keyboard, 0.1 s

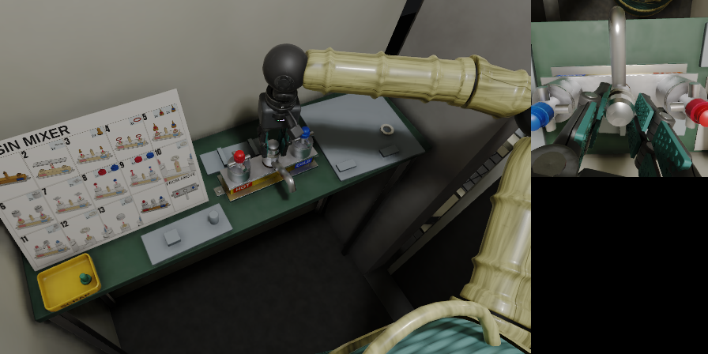R 78 711 552, 0 100 0, -99 0 -16, 32. Base. Camera 832, 7 84 54, 100 -8 0

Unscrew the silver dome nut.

> q11 x10
